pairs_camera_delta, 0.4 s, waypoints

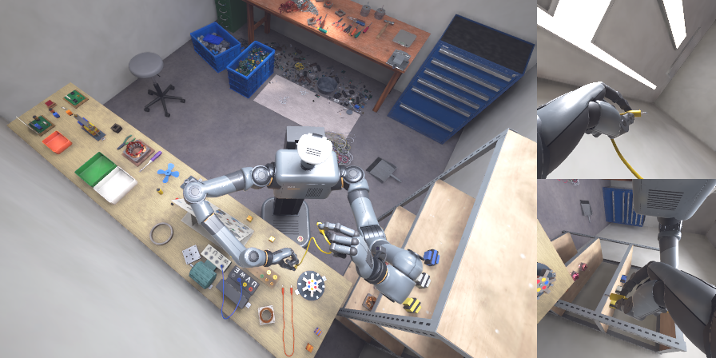R 114 380 1073, 64 73 24, 66 -68 31, 0, tips 24 39 123, 25 63 124, 6 40 64, -13 38 60. L 140 148 638, -92 -20 34, 11 70 71, 0, tips 26 -53 117, 26 -74 125, 6 -40 65, -13 -37 59. Base. Camera 1517, 2 -43 -90

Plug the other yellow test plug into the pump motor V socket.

R: position x=-130 y=-41 z=-6 rotation rx=+1.2 ry=+3.5 rz=+9.0 thumb thumb_x=+2 thumb_y=+19 thumb_z=-8 index index_x=-1 index_y=-16 index_z=-6 middle middle_x=+0 middle_y=+0 middle_z=+0 ring ring_x=+0 ring_y=+0 ring_z=+0 | L: position x=-42 y=+97 z=+99 rotation rx=-18.9 ry=+3.0 rz=-13.8 thumb thumb_x=+3 thumb_y=-22 thumb_z=-15 index index_x=-2 index_y=+26 index_z=-7 middle middle_x=+0 middle_y=+0 middle_z=+0 ring ring_x=+0 ring_y=+0 ring_z=+0 | base forward=+0 left=+0 turn_left=+0.0
